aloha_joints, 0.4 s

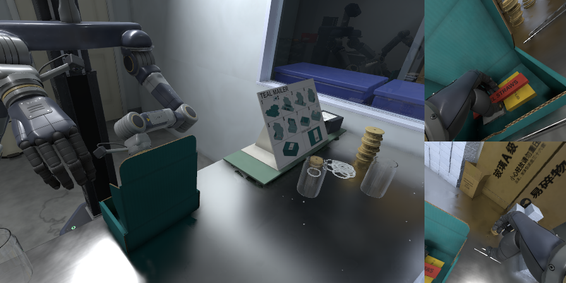R joints 27 68 -33 89 36 -93 24, 618 -190 1023, 20 14 -97, 98 2 21, 42, tips 15 18 124, 21 75 125, 4 75 125, -13 76 121, -28 78 109. L joints 9 52 -70 87 11 -83 61, 548 -25 785, 11 0 -99, -99 4 -11, 23, tips 15 -26 125, 22 -65 126, 4 -64 126, -12 -63 122, -27 -60 109. Torso joints 467. Base. Camera 1009 -255 1275, -62 61 -49, 68 73 5
[0.158, 0.909, -1.225, 1.516, 0.195, -1.442, 1.069, 0.24, 0.015, -0.026, 0.125, 0.022, -0.065, 0.126, 0.004, -0.064, 0.126, -0.012, -0.063, 0.122, -0.027, -0.060, 0.109, 0.474, 1.187, -0.573, 1.560, 0.620, -1.626, 0.423, 0.44, 0.015, 0.018, 0.124, 0.021, 0.075, 0.125, 0.004, 0.075, 0.125, -0.013, 0.076, 0.121, -0.028, 0.078, 0.109, 0.467, 0.000, 0.000, 0.000]

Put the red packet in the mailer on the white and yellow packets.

[0.157, 0.924, -1.222, 1.546, 0.186, -1.468, 1.074, 0.28, 0.015, -0.024, 0.125, 0.021, -0.068, 0.126, 0.004, -0.067, 0.126, -0.012, -0.066, 0.122, -0.027, -0.062, 0.109, 0.350, 1.346, -0.641, 1.212, 0.604, -1.548, 0.376, 0.65, 0.015, 0.009, 0.124, 0.021, 0.085, 0.125, 0.004, 0.085, 0.125, -0.013, 0.085, 0.121, -0.027, 0.086, 0.109, 0.466, 0.000, 0.000, 0.000]
